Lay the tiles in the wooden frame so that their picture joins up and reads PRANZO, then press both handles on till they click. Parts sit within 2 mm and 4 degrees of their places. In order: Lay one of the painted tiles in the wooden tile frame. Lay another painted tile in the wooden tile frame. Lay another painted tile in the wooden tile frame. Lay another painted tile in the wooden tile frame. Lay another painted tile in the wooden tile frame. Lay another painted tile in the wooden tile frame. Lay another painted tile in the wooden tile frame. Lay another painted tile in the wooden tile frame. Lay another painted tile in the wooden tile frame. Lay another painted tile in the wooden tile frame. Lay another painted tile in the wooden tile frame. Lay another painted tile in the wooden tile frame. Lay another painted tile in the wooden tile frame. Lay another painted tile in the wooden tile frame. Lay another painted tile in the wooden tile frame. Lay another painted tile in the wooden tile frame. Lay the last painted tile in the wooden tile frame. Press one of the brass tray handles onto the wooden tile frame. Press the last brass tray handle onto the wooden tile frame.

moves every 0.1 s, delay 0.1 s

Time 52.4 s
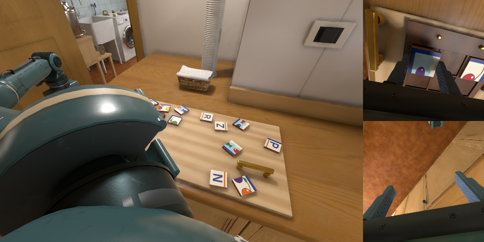C542 R593539202501600500449500586110e590517135 L389605381498600500535500594049e402548307 E560541

L500506500
L500504500
L500502500500500501510
hold
L500500500500500500500
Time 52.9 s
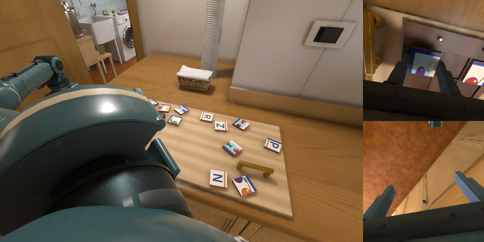C542 R593539202501600500449500586110e590517135 L389608381498600500535501594052e403549307 E560541

hold
L500500500
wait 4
L500500499
hold
hold
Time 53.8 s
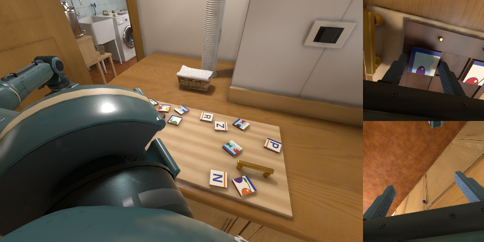C542 R593539202501600500449500586110e589517135 L389608381498600500535501594059e402549307 E560541

hold
L499491500
L501483500
L508486498
L517495496
L529500494500501500500
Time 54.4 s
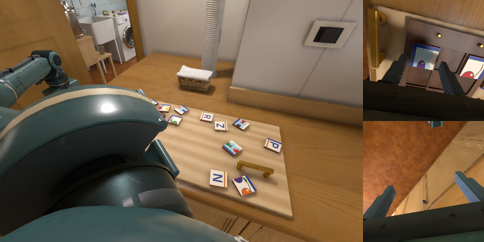C542 R593539202501600500449500586110e589517135 L390603381498600500535500594059e402547306 E560541

L540501493500502500500
L553500491500502500500
L560500488499502500500e500504498
L563500488499502499500e501505502
L564500489500502499500e502502507
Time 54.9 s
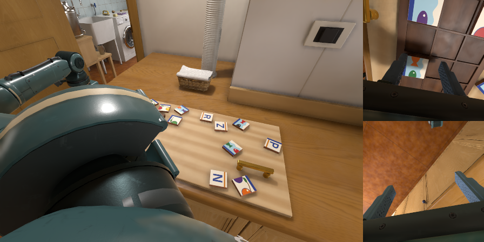C542 R593539202501600500449500586110e589517135 L410603377497600501538500593059e401548302 E560541

L565500488500503500500e504502513
L564499488e506502518
L563500488499502499500e509502524
L563500489499503499500e512499530
L564500489e516499535
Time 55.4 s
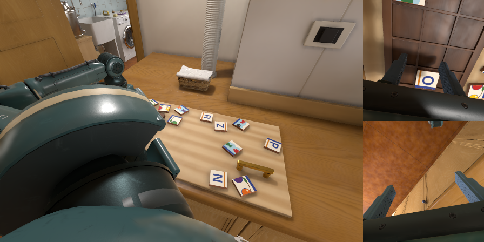C542 R593539202501600500449500586110e589517135 L445603371497600501541500591059e404549310 E560541

L563500488499502499500e520497538
L564500488500502499500e527497542
L564500489500502500500
L563499489500502500500
L562500488499502499500
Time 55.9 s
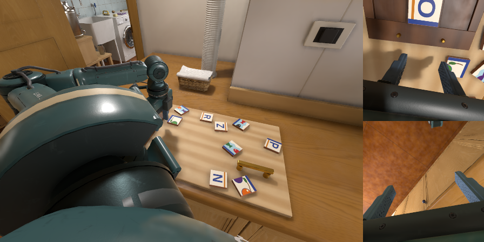C542 R593539202501600500449500586110e590517135 L480604365498600501545500589059e416547332 E560541

L562500488500503499500
L563500489
L564499489500502500500
L564499488499502499500
L564500488500503499500
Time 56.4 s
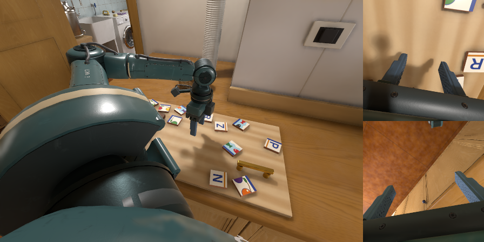C542 R593539202501600500449500586110e589517135 L518604358498600500549501587059e444540353 E560541

L563500489500503499500e565488513
L563499488e566488507
L565498488500502499500e566492501
L563500488500503499500e562499496
L562500489500503499500e560501491
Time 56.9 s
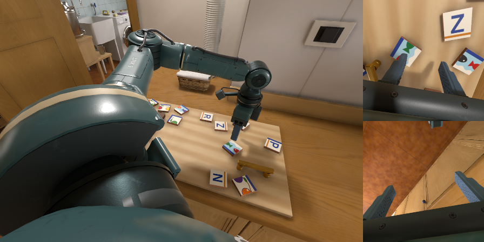C542 R593538202501600500449500586110e589517135 L552603352498600500553501585059e480534360 E560541

L555500490e554500487
L546500491500502499500
L534501494
L522503496
L511503498
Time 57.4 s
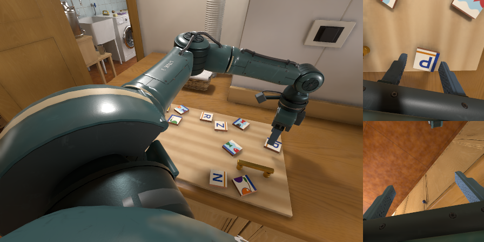C542 R593538202501600500449500586110e589517135 L579603347499600500556501583059e506535354 E560541

hold
hold
hold
hold
L500513501
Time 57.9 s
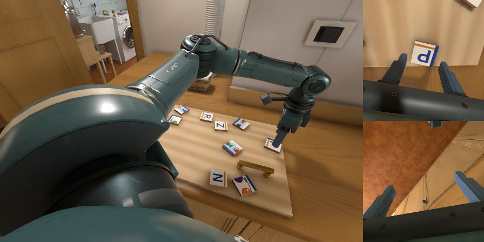C542 R593538202501600500449500586110e590517135 L583604346499600500556500583059e509536353 E560541

L500524501500501500500
L499523500
L499514500
L500506500
hold
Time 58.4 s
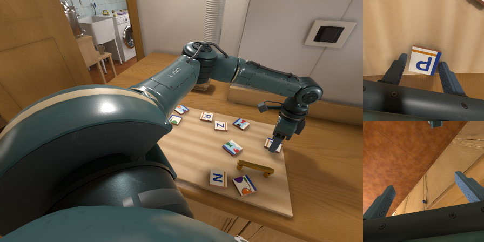C542 R593538202501600500449500586110e589517135 L582612346499600500557501582059e509540352 E560541

hold
L500500500500500500483
hold
hold
hold
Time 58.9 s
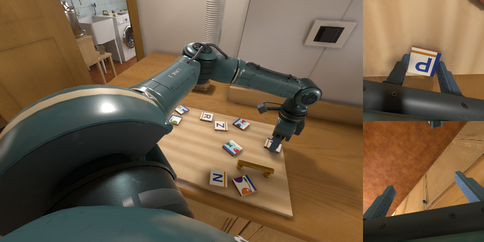C542 R593538202501600500449500586110e590517135 L582613346499600500557500582050e510540352 E560541

hold
hold
L500488500
L498477501
L492475502500498500500e491486504
L483480504500495501500e483488507
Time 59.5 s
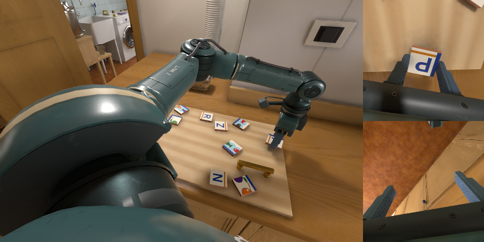C542 R593538202501600500449500586110e589517135 L582608347499600500557500582049e509538353 E560541

L471488507500492501500e471493511
L461497510500489500500e460496513
L450500514500486500500e451497513
L442500515500484500500
L438500516500483500500
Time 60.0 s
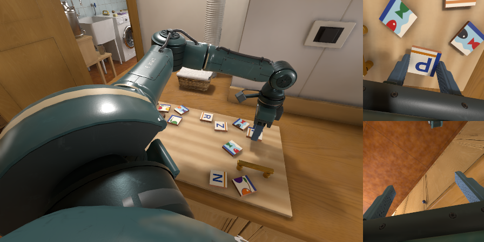C542 R593539202501600500449500586110e589517135 L561603352499600500539500592049e491534359 E560541

L438500516500483501500
L439500516500483501500
L438501516500483501500
L438500516500483501500
L439500516500483500500
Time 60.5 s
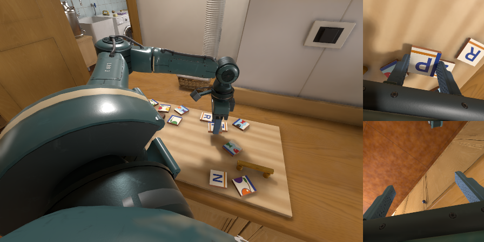C542 R593539202501600500449500586110e589517135 L527603360499600500507500600049e456538358 E560541

L439500516500483500500
L438500516500483501500
L438500516500483501500e453516466
L439501516500483500500e459515465
L439501516500483500500e464513464
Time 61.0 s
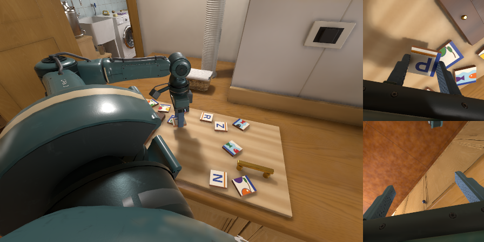C542 R593539202501600500449500586110e589517135 L494603369500600500475500597049e427545343 E560541

L437500516500483501500
L438499516500483500500
L438500516500483501500
L438500516500483501500e483506472
L439500516500483500500e487506476
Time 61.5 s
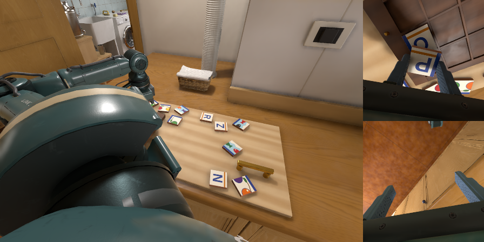C542 R593539202501600500449500586110e590517135 L460603377499600500446500584049e410549324 E560541

L439500516500483500500e490502481
L439500516500483501500e493500486
L439500517501483501500e496501491
L438500517501483500500
L438501517501483500500
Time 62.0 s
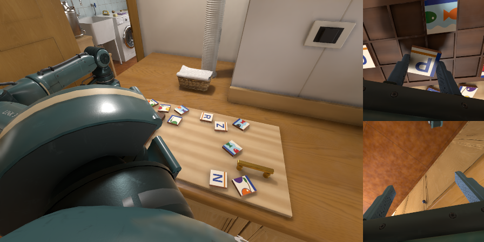C542 R593539202501600500449500586110e589517135 L430603385499600499424500565049e405551314 E560541

L441500516500484501500
L448500515500485501500
L456500513501487501500
L469503510501491501500
L479505507500494501500
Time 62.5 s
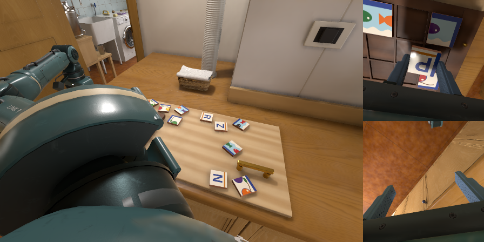C542 R593539202501600500449500586110e590517135 L398603393500600500408500539049e407549317 E560541

L490503504
hold
hold
hold
hold
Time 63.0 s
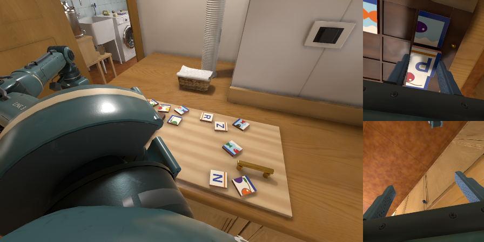C542 R593539202501600500449500586110e589517135 L394604394499600499407499536049e408549320 E560541

hold
L501506501
L501511501
L501511501
L500507501
L500504500
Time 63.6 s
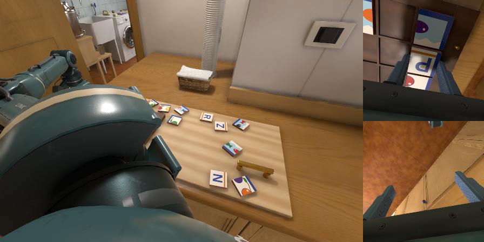C542 R593539202501600500449500586110e590517135 L394608394499600499407499536049e409550321 E560541

L500503500500500500510
hold
hold
L500500500
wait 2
L500490500
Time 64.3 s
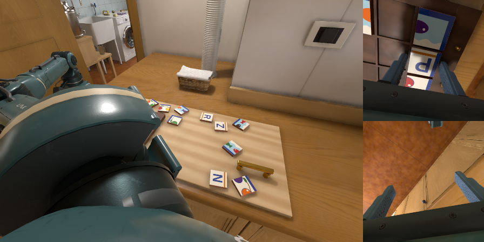C542 R593539202501600500449500586110e589517135 L394609394499600499407499536059e409550321 E560541

L501482500
L507485503500502500500
L514494507500505500500
L524499512500509500500
L533500516500513500500
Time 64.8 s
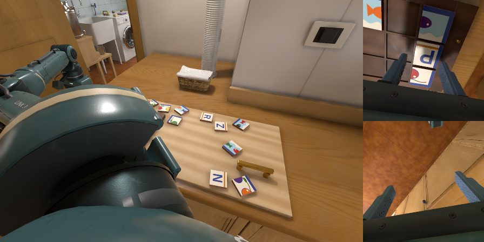C542 R593539202501600500449500586110e589517135 L397603396499600500408499539059e409548322 E560541

L543499521500516500500
L550500524500518500500e517502524
L553500525500519500500
L551500524500519500500
L546500522500517500500
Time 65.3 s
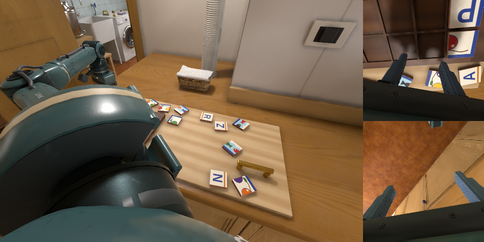C542 R593539202501600500449500586110e589517135 L420603407499600500424499565059e417548332 E560541

L539500519500514500500
L528501514500511500500
L518503509500507500500
L509503504501503499500
L502501501
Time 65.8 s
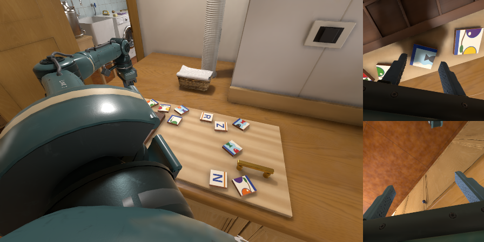C542 R593539202501600500449500586110e589517135 L439604416498600499441499581059e427545343 E560541

L500500500500500500500
hold
hold
L499512500
L499523500500501500500
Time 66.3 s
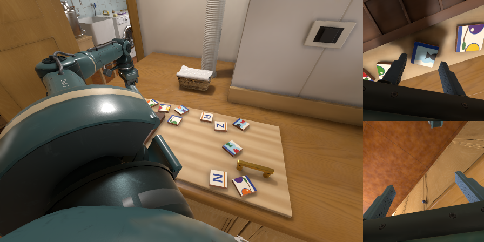C542 R593539202501600500449500586110e589517135 L439604417498600500442499581059e427545343 E560541

L499521500
L500513500
L500506500
hold
hold
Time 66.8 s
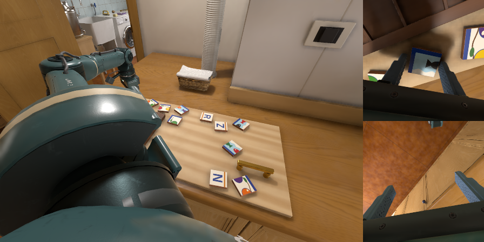C542 R593539202501600500449500586110e589517135 L439613417498600500443499582059e428545344 E560541

L500500500500500500483
hold
hold
hold
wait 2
L499488499
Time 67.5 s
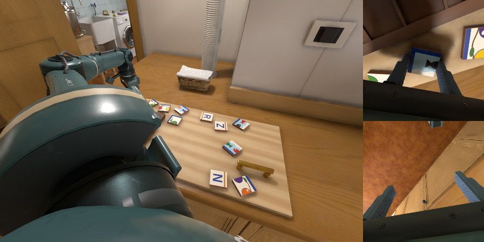C542 R593539202501600500449500586110e589517135 L439613417498600500443499582049e428545344 E560541

L500477498
L502477493500498500500
L504482485500496500500
L505489475500493500500e480510481
L508496465500490500500e476511475
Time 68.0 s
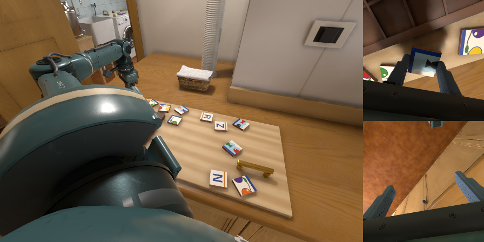C542 R593539202501600500449500586110e589517135 L440604413498600500440499580049e424545340 E560541

L511500455499487500500e474508470
L512500447499485500500e474509466
L513500445499484500500
L514501444499484500500
L514501444499484500500e482505466
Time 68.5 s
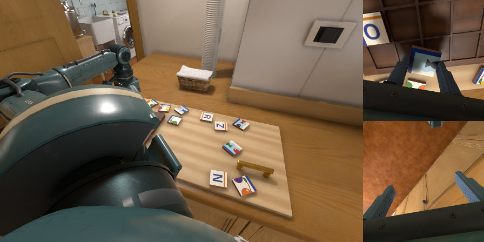C542 R593539202501600500449500586110e590517135 L446603389498600501422498563049e410550323 E560541

L513500446499484499500e485507467
L512501451499486499500e489507471
L510502458499488500500e492505476
L508505470499492500500
L506507481499495500500
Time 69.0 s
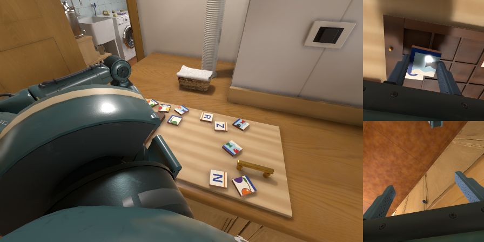C542 R593539202501600500449500586110e590517135 L453603362498600500408498540049e403553307 E560541

L503505490499497500500
hold
hold
hold
L500505501
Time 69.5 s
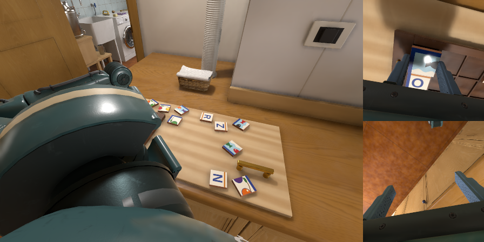C542 R593539202501600500449500586110e590517135 L454605357498600499406499535049e402554304 E560541

L500509500499501500500
L500509500
L500506500
L500503500
L500503500500500500510
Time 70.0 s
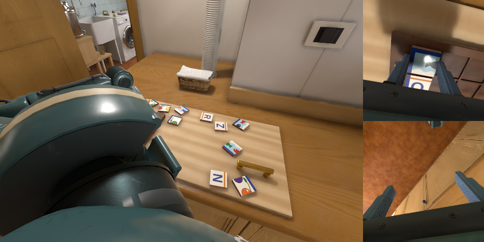C542 R593539202501600500449500586110e590517135 L454608357498600499407499536049e402554304 E560541

hold
hold
hold
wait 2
L500490500
L501482500
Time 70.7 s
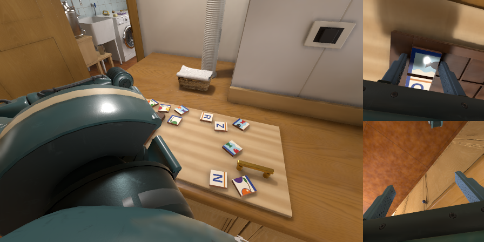C542 R593539202501600500449500586110e589517135 L454609357498600499407499536059e402554304 E560541

L508485499500498500500e500487507
L517492500500497500500
L529497499500495500500
L540499498500493500500
L550500495500491500500e520500541
